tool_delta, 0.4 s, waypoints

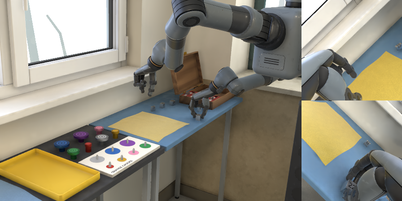R 238 593 1679, -3 100 0, -92 -2 40, 18, tips 17 30 124, 25 64 125, 6 64 125, -13 40 66. L -9 459 1578, -1 100 1, 74 1 -67, 19, tips 16 -22 124, 26 -71 125, 6 -44 75, -13 -40 67. Base. Camera 618, 1 30 95, 100 -3 0

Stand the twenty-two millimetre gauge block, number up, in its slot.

R491501471500500501483t503527490i499486495m500487495r500500496 L500500500500500500499t500500500i500500500m500500500r500500500 B500500500
